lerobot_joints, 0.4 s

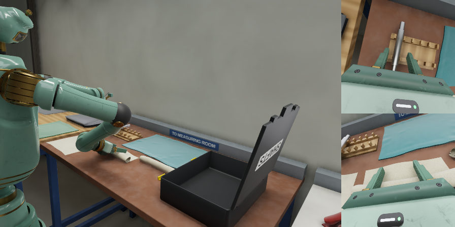R joints 79 27 -127 110 21 -101 -24, 509 -132 24, 91 0 -41, 0 -100 -1, 78. L joints 87 23 -95 75 71 -72 84, 668 130 100, 57 1 -82, 0 -100 -1, 48. Torso joints 328. Base. Camera -206 -1066 509, 75 62 -24, 65 -76 4
{"right_j1.pos": 79.4, "right_j2.pos": 27.5, "right_j3.pos": -126.9, "right_j4.pos": 110.3, "right_j5.pos": 20.7, "right_j6.pos": -101.4, "right_j7.pos": -24.4, "right_grip.pos": 71, "left_j1.pos": 86.9, "left_j2.pos": 23.0, "left_j3.pos": -95.2, "left_j4.pos": 75.4, "left_j5.pos": 70.9, "left_j6.pos": -71.6, "left_j7.pos": 84.5, "left_grip.pos": 44, "t1.pos": 328.0, "forward.pos": 0.0, "left.pos": 0.0, "turn_left.pos": 0.0}

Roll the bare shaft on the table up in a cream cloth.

{"right_j1.pos": 80.1, "right_j2.pos": 25.9, "right_j3.pos": -127.4, "right_j4.pos": 105.4, "right_j5.pos": 19.9, "right_j6.pos": -96.4, "right_j7.pos": -25.8, "right_grip.pos": 71, "left_j1.pos": 86.9, "left_j2.pos": 23.0, "left_j3.pos": -95.2, "left_j4.pos": 75.2, "left_j5.pos": 71.0, "left_j6.pos": -71.5, "left_j7.pos": 84.3, "left_grip.pos": 44, "t1.pos": 327.6, "forward.pos": 0.0, "left.pos": 0.1, "turn_left.pos": 0.0}
